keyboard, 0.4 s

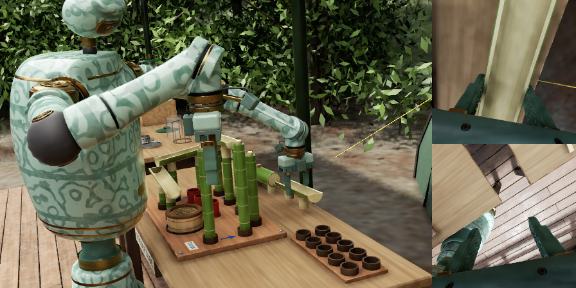R -30 286 971, 1 100 1, -2 1 -100, 70. L 226 588 1705, 0 100 0, 95 0 32, 53. Base. Camera 660, -2 23 97, 100 8 0

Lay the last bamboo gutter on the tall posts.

L> d1 r88 s17 x10
